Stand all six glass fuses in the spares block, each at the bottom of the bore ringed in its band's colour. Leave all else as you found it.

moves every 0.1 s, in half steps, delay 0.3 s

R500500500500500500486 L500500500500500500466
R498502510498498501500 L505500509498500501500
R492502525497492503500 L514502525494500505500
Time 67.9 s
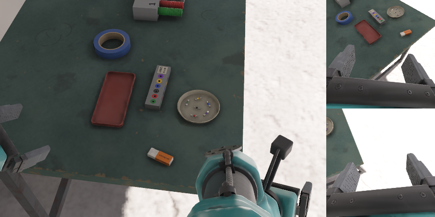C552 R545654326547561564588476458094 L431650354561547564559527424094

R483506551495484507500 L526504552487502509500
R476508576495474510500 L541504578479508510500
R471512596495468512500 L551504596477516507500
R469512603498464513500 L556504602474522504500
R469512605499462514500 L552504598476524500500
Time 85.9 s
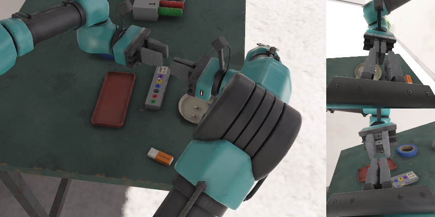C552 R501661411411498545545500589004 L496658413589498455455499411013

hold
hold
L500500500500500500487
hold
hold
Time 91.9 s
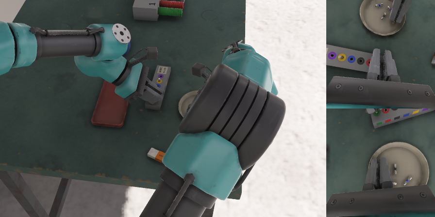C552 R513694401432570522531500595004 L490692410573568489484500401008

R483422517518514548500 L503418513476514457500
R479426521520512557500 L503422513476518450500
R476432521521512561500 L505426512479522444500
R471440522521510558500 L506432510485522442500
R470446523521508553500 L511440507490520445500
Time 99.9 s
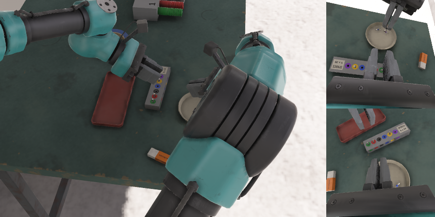C552 R511676408422545544549500587004 L491673415586543474475492404023

R468460509521496537500 L512454492495516457500
R471478509513496521500 L515472490499512474500
R480492507507496508500 L512486492501506489500
L507494496
R498498501
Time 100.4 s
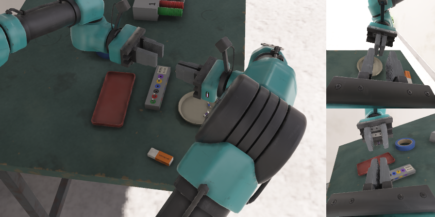C552 R503662410411500546546501589004 L493657415590500456456498410025

hold
hold
L507510496500500500487
L515518493
L518520490
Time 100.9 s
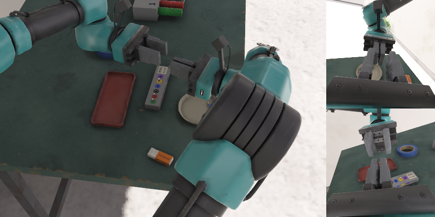C552 R501661411411497545545500589004 L494656414589498455455500411025

L516518491
L513516494
L509510495
hold
L502502499
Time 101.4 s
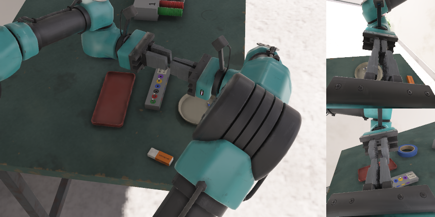C552 R501661411411497545545500589004 L498661412589498455455500411012

L500502500500500500487
hold
L500500500
hold
hold
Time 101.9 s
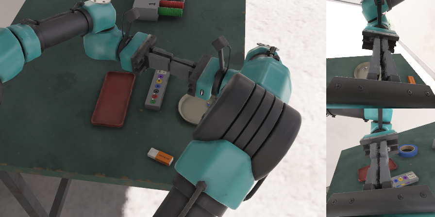C552 R501661411411497545545500589004 L499661411589497455455500411005

hold
R500500500500500500512
hold
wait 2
R507502496497504500495 L494502505500498503500
R521504490493508495500 L484506511499496508500
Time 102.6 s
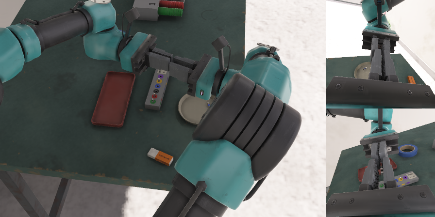C552 R501661411411497545545500589016 L499661411589498455455500411003

R537512484484516487500 L474516519502490524500
R549524477471526478500 L473534523508482546500
R557536475458536470500 L477550522515478564500
R559544473456542464500 L486564520522474568500
R559550473458546460500 L492572518526474564500
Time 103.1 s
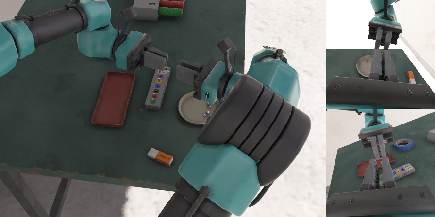C552 R508664407417511555556507583011 L494665415591515462462494408003

R557556475459546459500 L496574514526480554500
R553560479465544459500 L499566511520486538500
R548564482473540462500 L501550507511492519500
R535556489481530472500 L501530502504496507500
R520542496489518484500 L502514499
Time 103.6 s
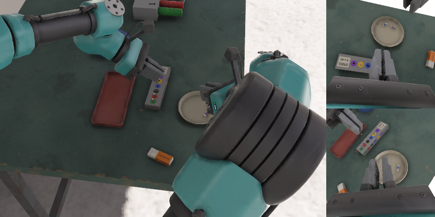C552 R523678400456558568587508549011 L492684419575565486483499401003

R508528501495508494500
hold
L500500500
hold
hold
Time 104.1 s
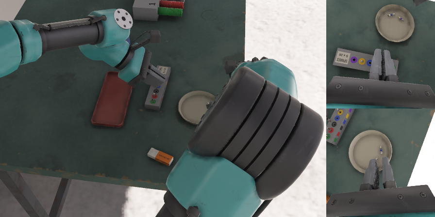C552 R529688399475569567594500535011 L492688420573567489485500401003

R493506516500502500500 L500506500
R486512536500504500500 L500512500
R480520551500506500500 L498514501
R480522551 L500510500
R487524537500502500500 L500510500
R493522519 L500508500
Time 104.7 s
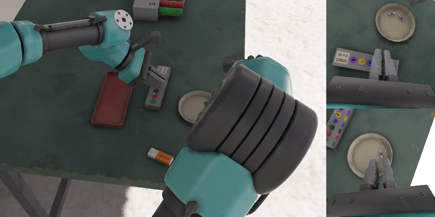C552 R527690404476569568594500533011 L492689420573567489485500401003

R495518507 L500508500
R500512503 L500508500
R501508502
hold
hold
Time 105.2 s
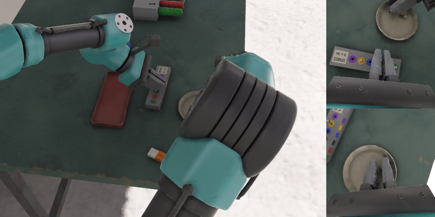C552 R524695411477570568595500532011 L492692420573567489485500401003

R500502500 L500508500
R500500500499500498489 L500514500
hold
hold
hold
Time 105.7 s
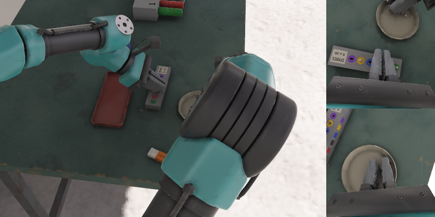C552 R524696411477570568595500532008 L492693420573567489485500401003

hold
hold
L500504500500500500510
L500504500500500500506
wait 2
R500490500501500502500 L499492498
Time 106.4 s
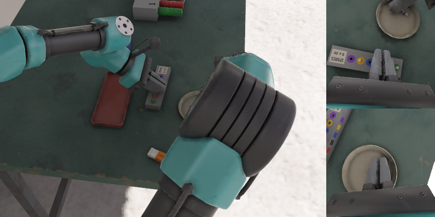C552 R524696411478570568595500532004 L492694420573567489485500401011

R499472498503500500500 L499476498503500500500
R490450498508490506500 L499452498499504493517
R476428497516474518500 L500432497490508479500
R463422497524460532500 L497420497481512466500
R455420496532450541500 L496416493478516456500
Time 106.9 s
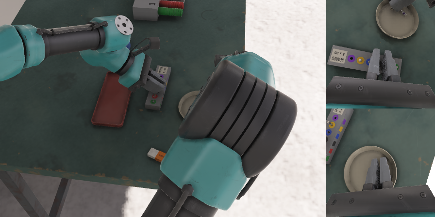C552 R524693411477569569595500532004 L492692420573567489485501401009

R452430496538446544500 L498422491477520449500
R448432495546444545500 L499422490478522443500
R449440496549450542500 L502430487483522443500
R449450499548456541500 L507436486489520444500
R454464502537466531500 L511452485495516457500
